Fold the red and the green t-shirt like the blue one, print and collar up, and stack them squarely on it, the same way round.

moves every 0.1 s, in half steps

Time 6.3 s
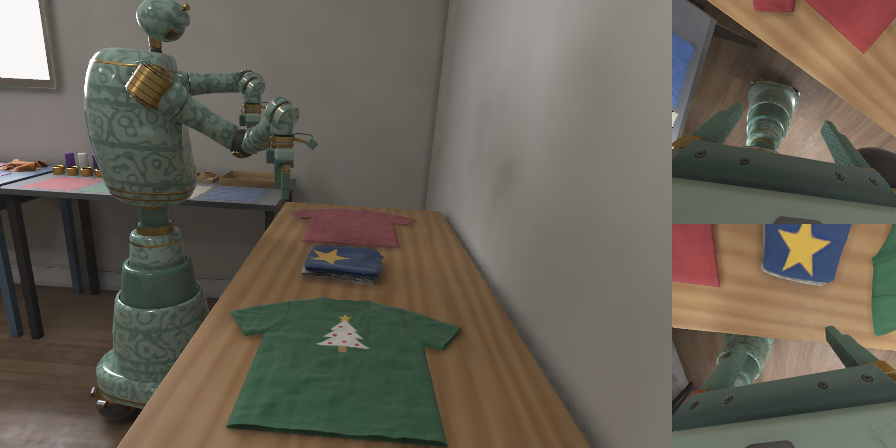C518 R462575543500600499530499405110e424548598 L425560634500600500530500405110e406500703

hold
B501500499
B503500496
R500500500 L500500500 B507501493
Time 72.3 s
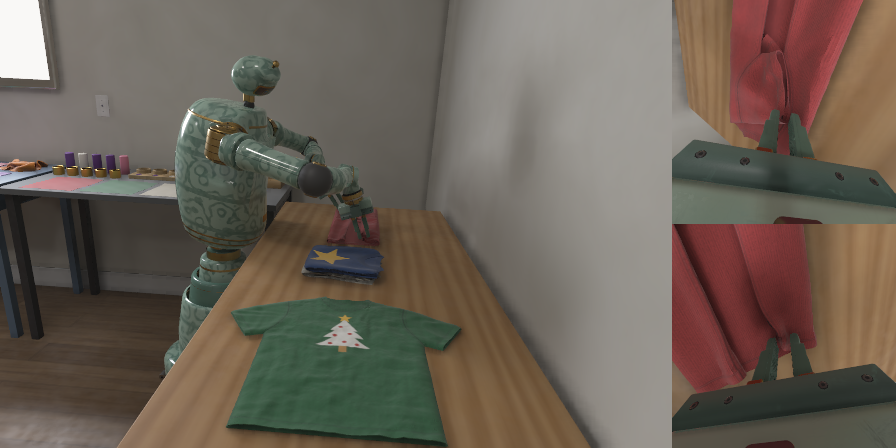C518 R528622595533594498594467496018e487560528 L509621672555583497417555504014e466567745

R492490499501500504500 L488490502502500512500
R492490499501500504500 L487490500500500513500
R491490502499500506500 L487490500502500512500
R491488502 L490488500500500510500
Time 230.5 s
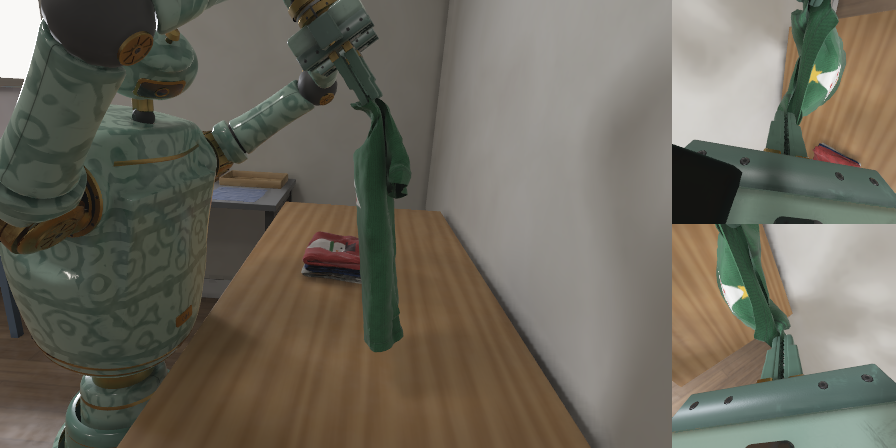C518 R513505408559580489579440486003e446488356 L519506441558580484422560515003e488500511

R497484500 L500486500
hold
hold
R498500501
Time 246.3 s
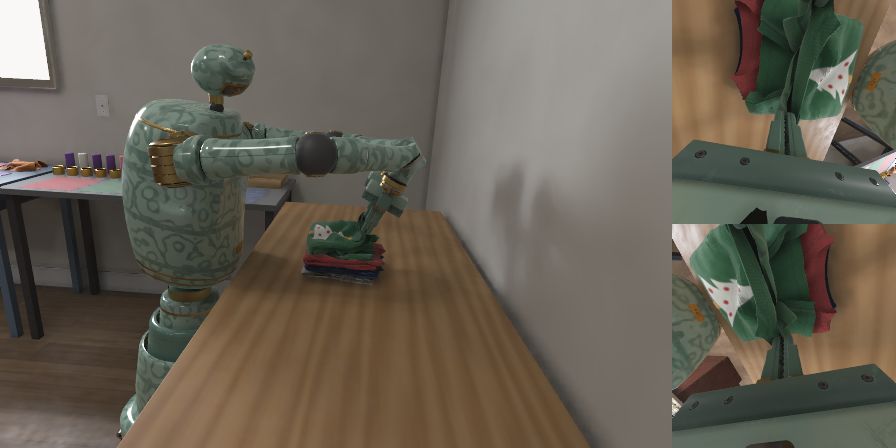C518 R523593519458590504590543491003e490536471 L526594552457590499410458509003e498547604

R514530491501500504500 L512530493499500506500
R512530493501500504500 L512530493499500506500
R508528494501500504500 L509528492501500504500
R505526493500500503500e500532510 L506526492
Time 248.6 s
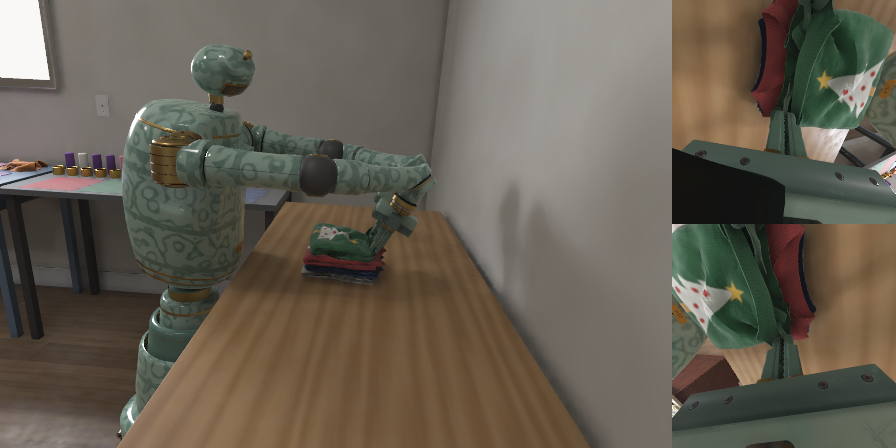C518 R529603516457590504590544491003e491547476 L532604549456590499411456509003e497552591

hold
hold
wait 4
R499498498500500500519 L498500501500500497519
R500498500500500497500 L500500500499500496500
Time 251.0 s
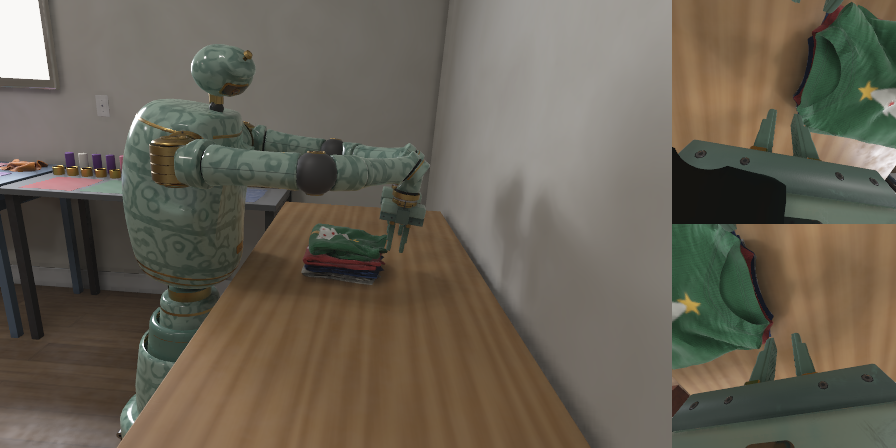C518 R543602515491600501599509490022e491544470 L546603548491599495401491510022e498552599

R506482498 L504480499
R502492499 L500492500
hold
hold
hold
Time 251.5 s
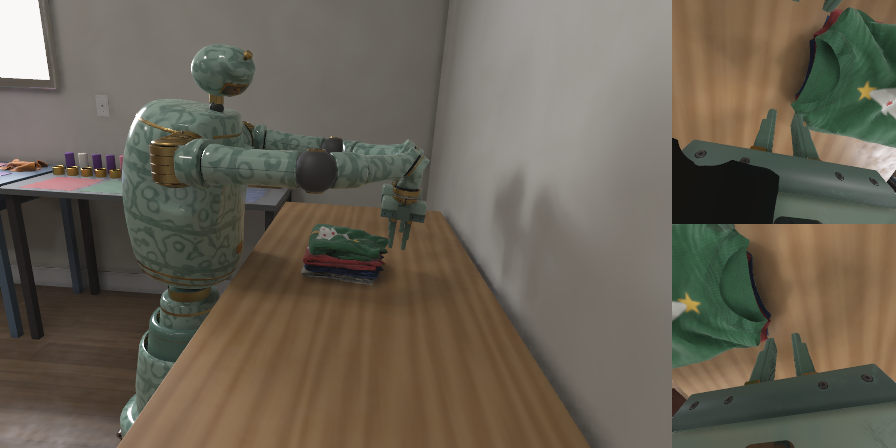C518 R544600514493600500599507490022e490543469 L547601548492600495401493510022e498551600

hold
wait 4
R487478487500504497511 L495484507503498497500
R476460471501510494522 L487470513503498495500
R470452463499512493500 L483464514503498495500
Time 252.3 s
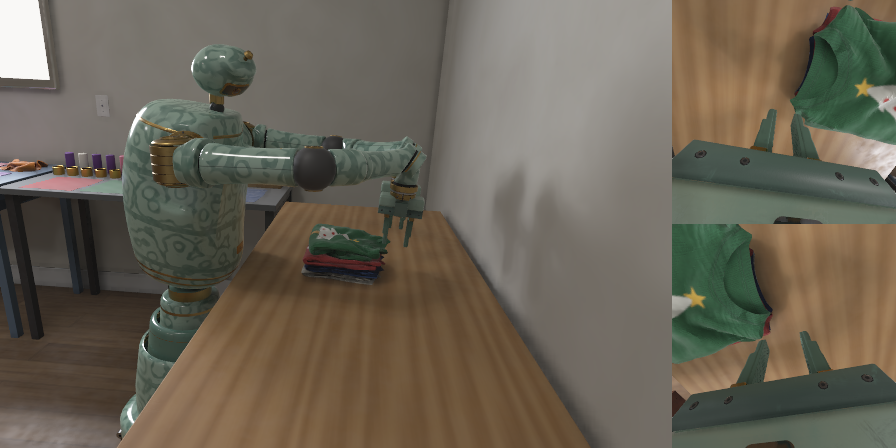C518 R541596511495600501599505487044e489540463 L546598549494600496401495509022e498549603

R465456464498512494511 L481466515503496495500
R464462462499512496500 L483472517
R463468461499512496507 L481474515502498496500
R459474459499512498500 L480478514503498495500
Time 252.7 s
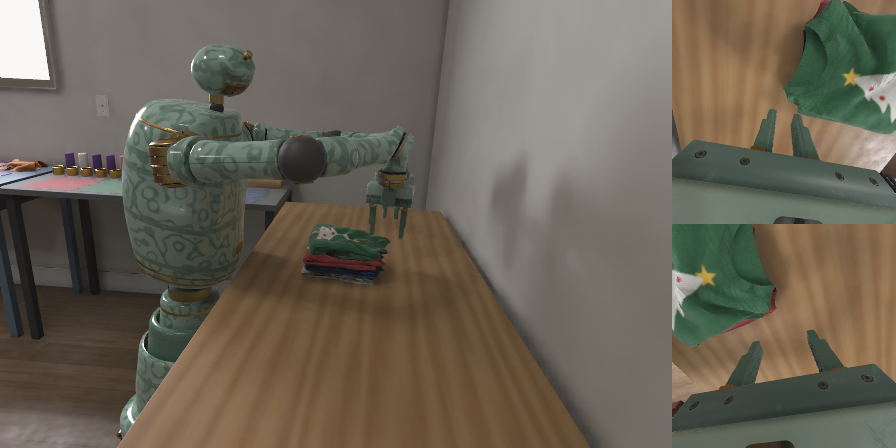C518 R534588503500600500597500478062e484534450 L542592553498600498400499507022e498545610

R456476459500512500508 L477482516505498496500
R453478458500512500500 L477486516
R449480457498514501508 L477488516
R446480456500514503500 L474490516e496502527
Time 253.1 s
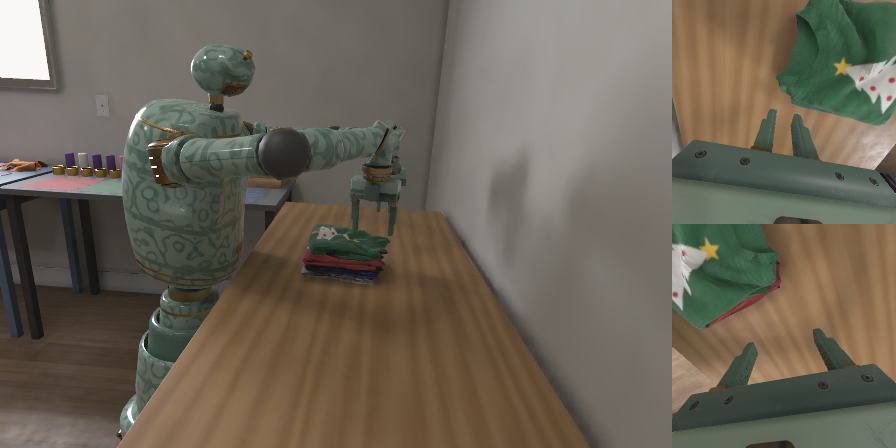C518 R524583494501600500595499468078e477530439 L538589556500600500400500506022e497543616

R443482456500512503508 L473492517
R439482454498512501500 L471492518
R436482454498514501508 L468492518
R433486454500514503500 L464492516
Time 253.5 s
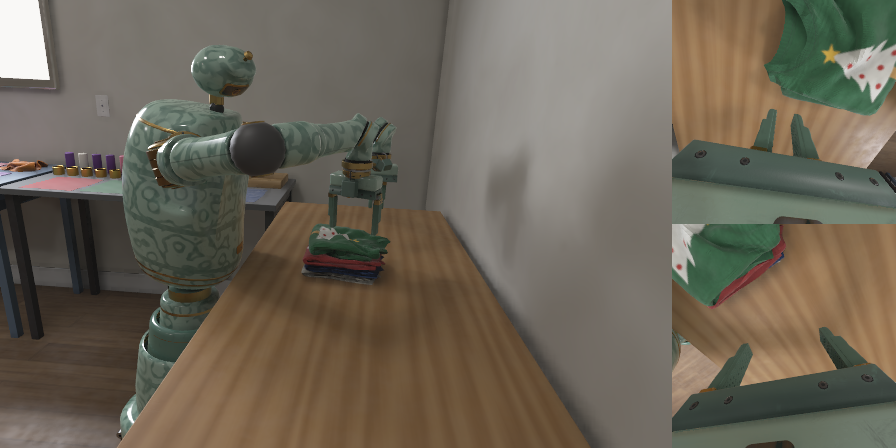C518 R511580485501600500591499459094e467527427 L531587560500600500400500506022e496543622

R431488453501514502508 L466494518
R428490450500514500500 L466496518
R425492450500512503508 L463496518
R423494450500512503500 L461496519
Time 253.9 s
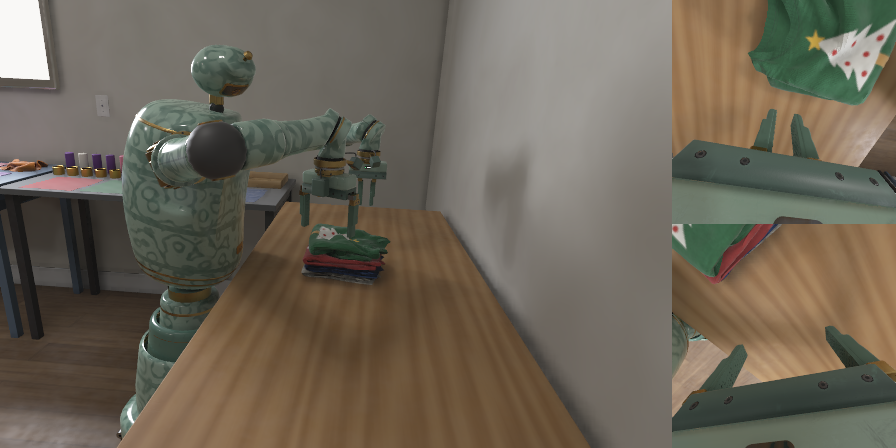C518 R496578474501600500587499451110e452528416 L524586563500600500400500506022e494541629

R425496453498512501500 L463498518
R452496470498508501500 L476498509
R481498490
L501500502
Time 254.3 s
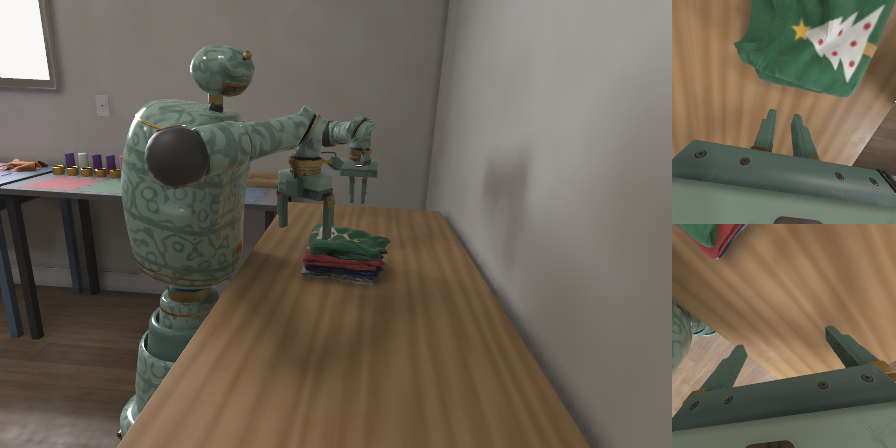C518 R486577467501600500584499445110e442530410 L519586566500600500400500506022e492540633

hold
L498504501500498500509
L501524504493498501500
L503548510486500501509
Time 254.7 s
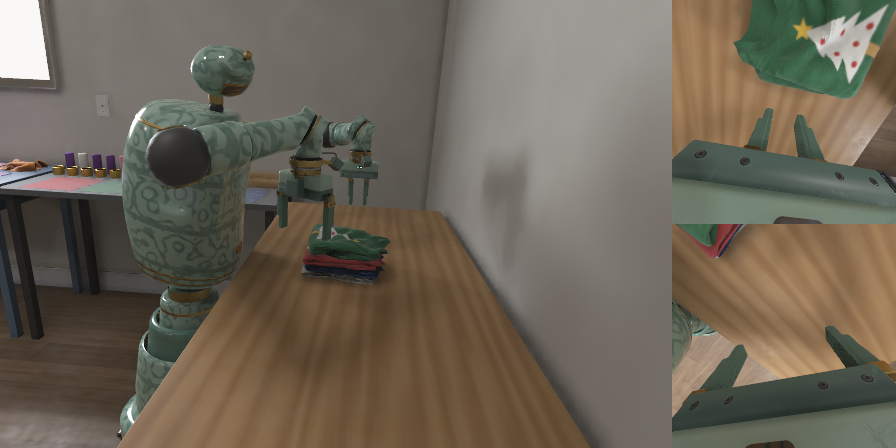C518 R486577467500600500584500446110e442530411 L519588566500600498400500505031e492543634

L506558513483500501500
L505556512482500500509
L504554507483500498500
L502552506484500500508
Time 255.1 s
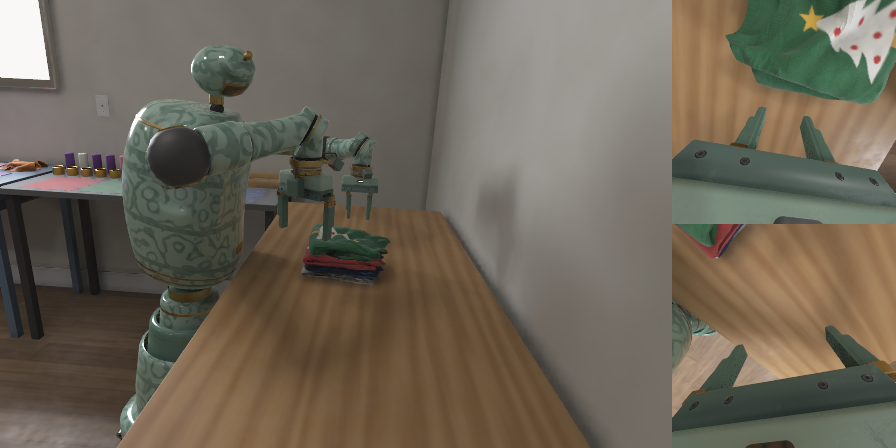C518 R486577467500600500584500446110e442530411 L520601568499599485400500505049e488556641

L502548506483500501500
L501544504483500501500
L500544500490500500500
L500544497
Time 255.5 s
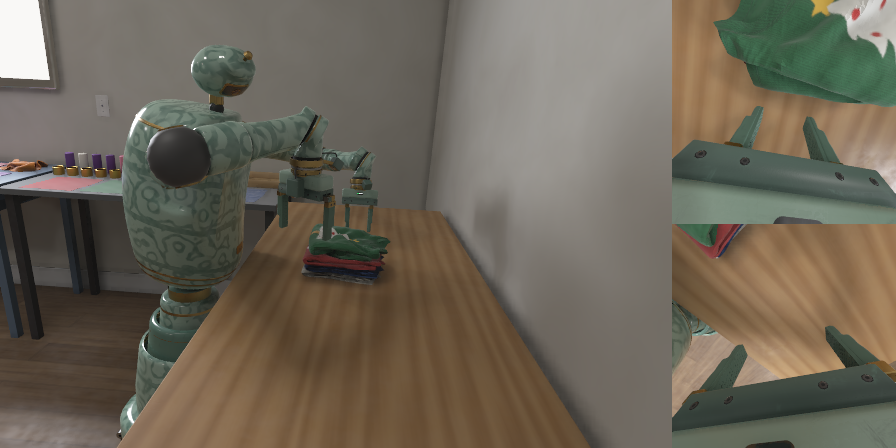C518 R486577468500600500584500446110e442530411 L521611569498597475400500505057e483565644

L499542496499500498500
L499538496e491530495
L499528496
L499520493
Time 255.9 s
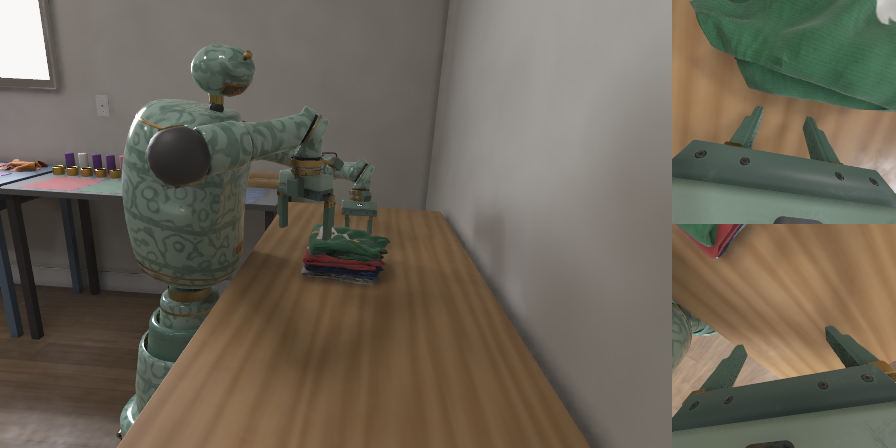C518 R486577468500600500584500446110e442529411 L520620568499597474400500505057e481571643

L498510488
L499502486
L497498484
L498496481
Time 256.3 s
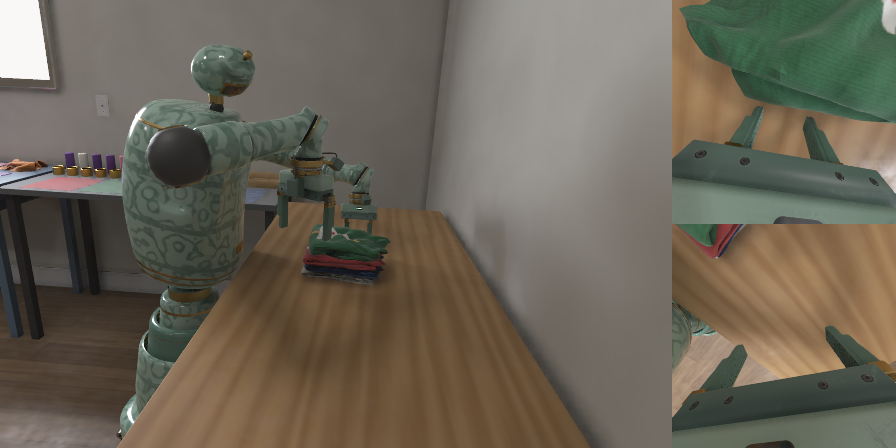C518 R486577468500600500584500446110e442529411 L520621565499597474400500505057e482572641

L499496480
L498496481
L497494484
L500492487
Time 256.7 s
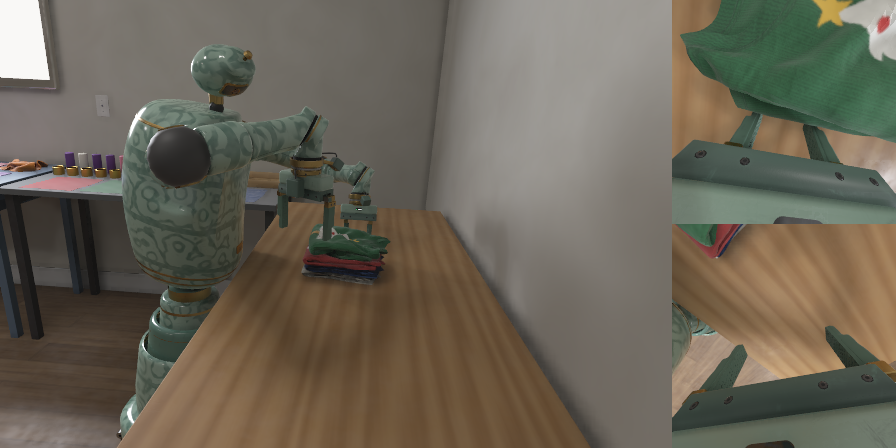C518 R486577467500600500584500446110e442529411 L520620561499597474400501506057e484572638

L500490490
L497488490
L497484490
L499484493
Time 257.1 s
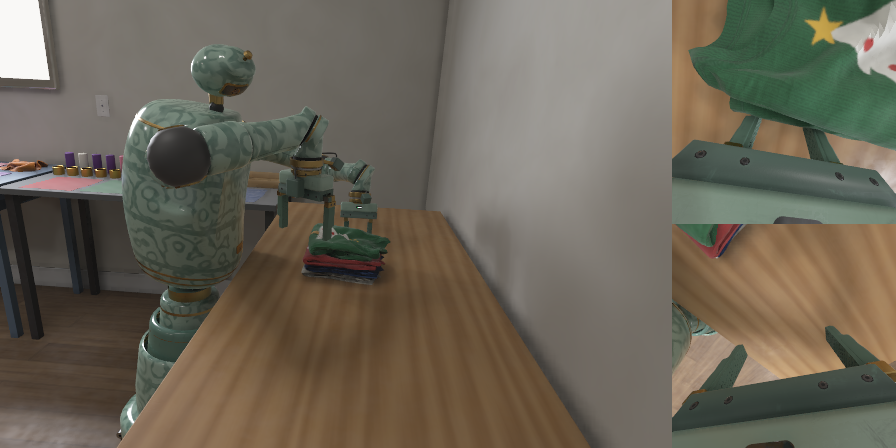C518 R486577468500600500584500446110e442529411 L520618559499597474400501505057e486570637

L499490496
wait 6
L500500500
hold
hold
hold
hold
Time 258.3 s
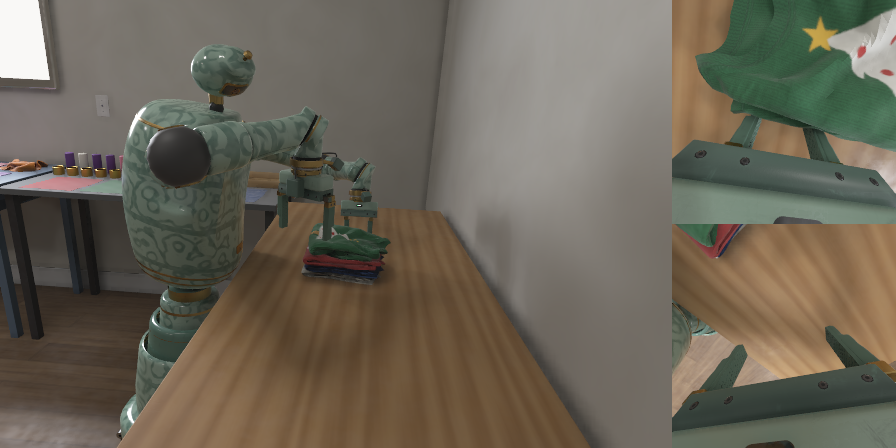C518 R486577467500600500584500446110e442529411 L520617558499597474400501505057e486570636

L499494496506500501500
L498492488510500500500
L497490487510500500500
L497492490510500500500
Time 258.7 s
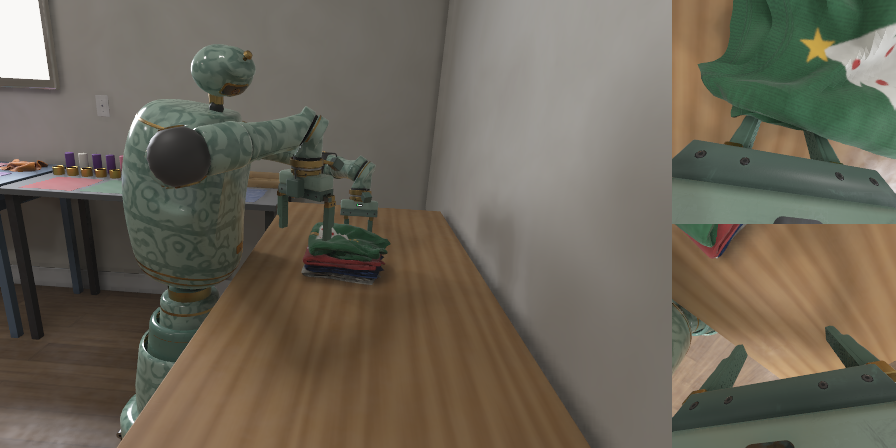C518 R486577467500600500584500446110e442529411 L520615556499598480400500505057e488568633

L499492493510500500500
L499494496510500500500
L499496498
L498496501
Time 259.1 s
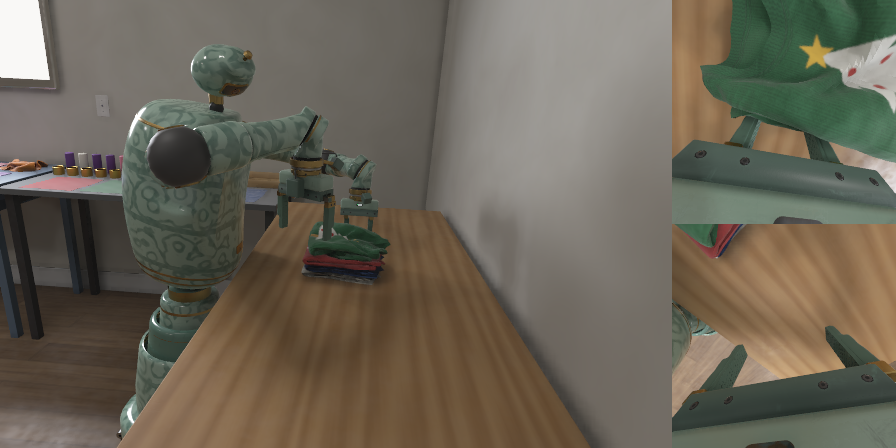C518 R486577467500600500584500446110e442529411 L520614555499599486400500505057e491565630

L499492514
L499486527500500500503
L498482533
L495478532
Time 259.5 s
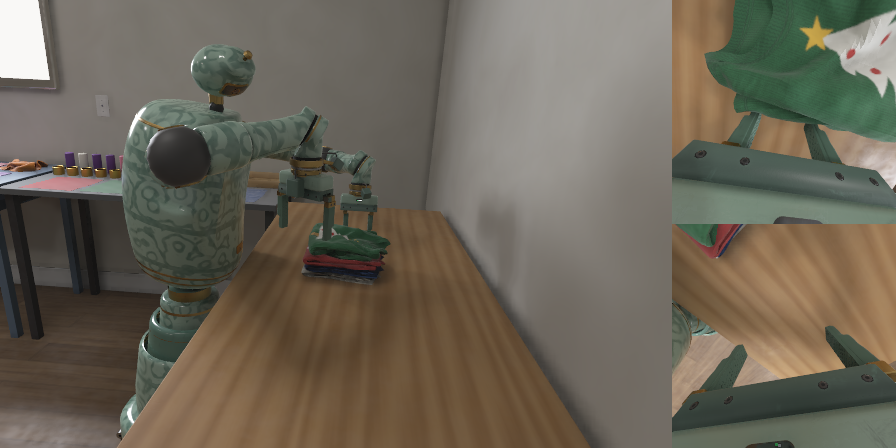C518 R486577468500600500584500446110e442529411 L520611561499599486400500505060e489563634

L494472521503500500500
L492466506506500501503
L489460499507500499500
L485454497507500499500
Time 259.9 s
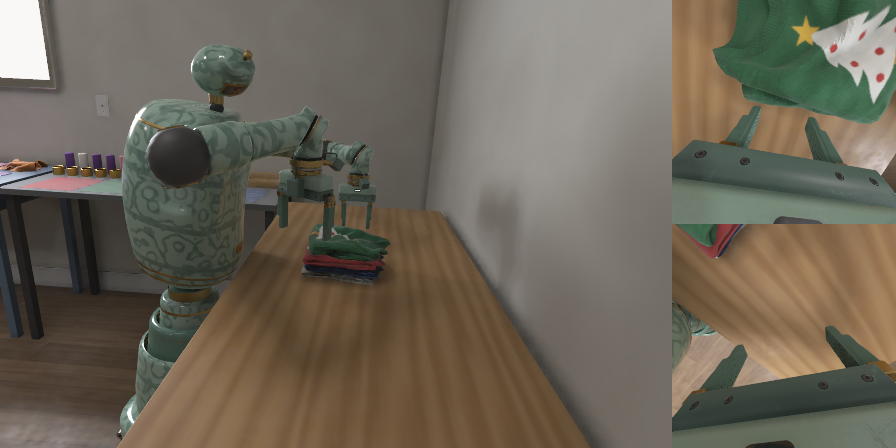C518 R486577467500600500584500445110e442529411 L518604562500599490400500505063e490557635

L482448497507500499500
L482446494506500501500
L488466495
L496488498
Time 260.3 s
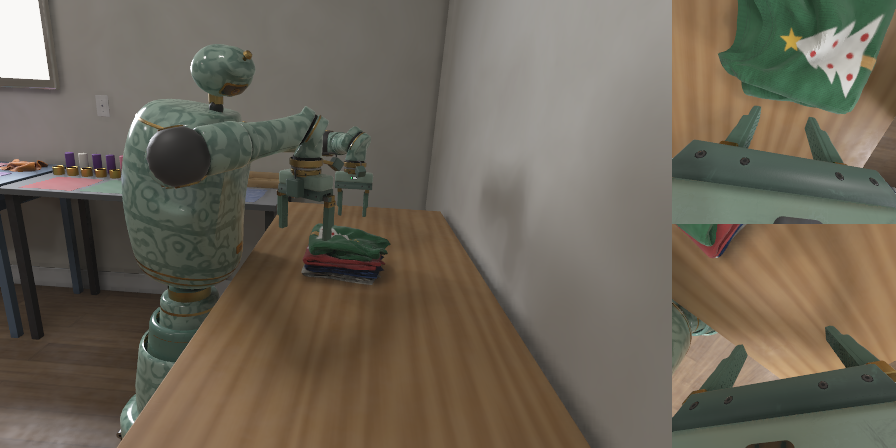C518 R486577467500600500584500446110e442529411 L515595561500600493400500505063e492549634

hold
hold
L483492476503500500503
L465486451507500499504
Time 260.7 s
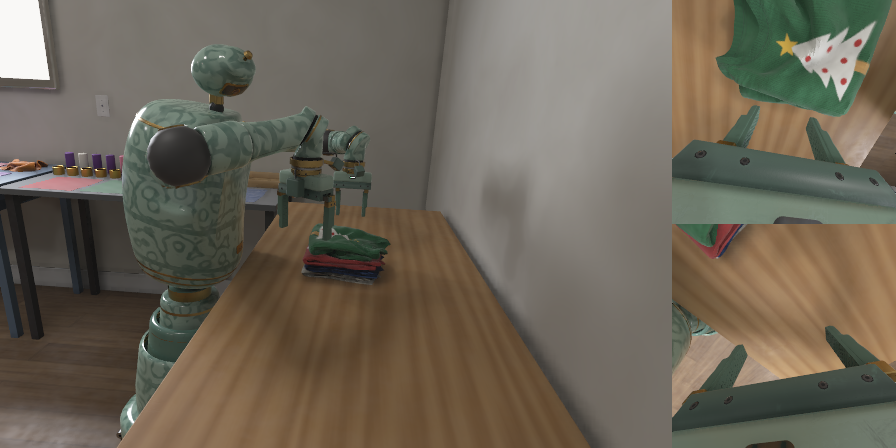C518 R486577468500600500584500446110e442529411 L513594558500600494400500505067e493548632

L461488444507500499500e519482448
L465492448506500501500e517488448
L467496457506500501500
L470498460504500499500
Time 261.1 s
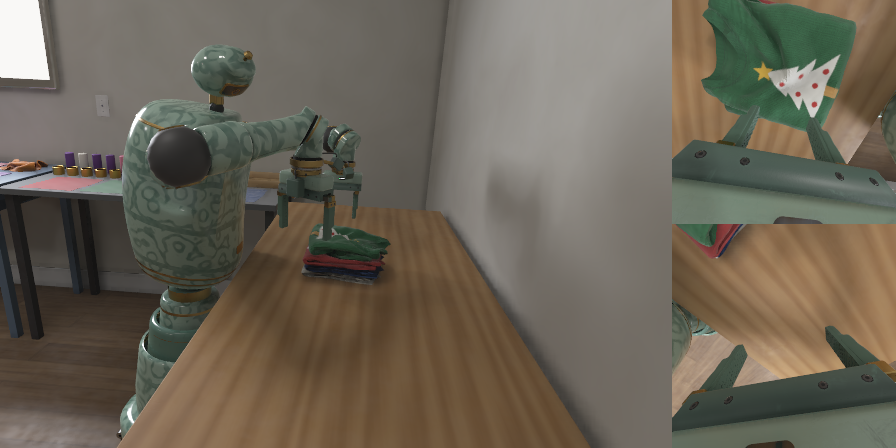C518 R486577468500600500584500446110e442529411 L506592547500600499400500505067e496544621

L471504462
L472510466
L473516468501500502500
L476522471
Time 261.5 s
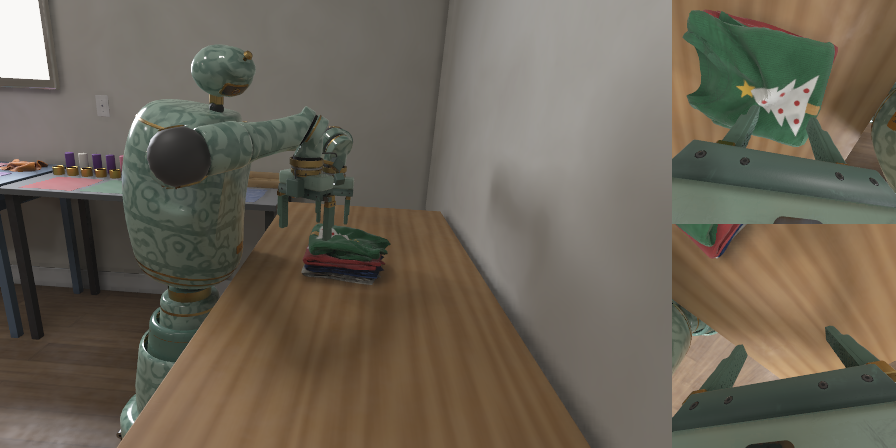C518 R486577468500600500584500446110e442529411 L500595539500600500400500505067e498543613

L481524477
L486526486
L492526494
L499526498
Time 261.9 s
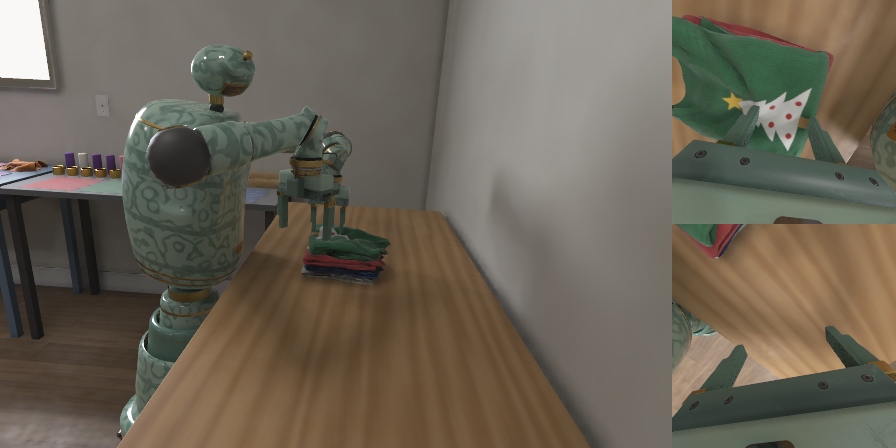C518 R486577467500600500584500446110e442529411 L497601537500600500400500505067e498547609

L500526500
L500526500
L500524500e497528503
L498522501
